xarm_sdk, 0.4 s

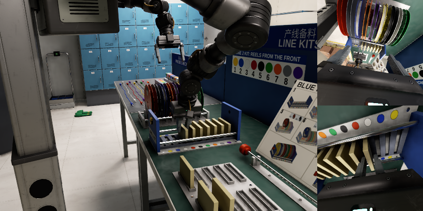R 405 -60 54, 8 33 -94, -97 24 0, 22. L 523 215 292, -12 -48 -87, 97 -24 0, 110. Base. Camera -99 -819 413, 45 85 -28, 88 -47 -3
right.set_servo_cartesian([404.8, -60.1, 54.5, -179.9, 20.1, -103.8])
right.set_gripper_position(171)
left.set_servo_cartesian([523.3, 215.4, 292.5, -180.0, 29.9, 76.2])
left.set_gripper_position(850)
base.move(0.0, 0.0, 0.0)

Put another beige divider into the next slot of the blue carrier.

right.set_servo_cartesian([382.6, -117.9, 81.8, -179.9, 20.1, -103.8])
left.set_servo_cartesian([523.4, 215.7, 292.4, -180.0, 29.9, 76.2])
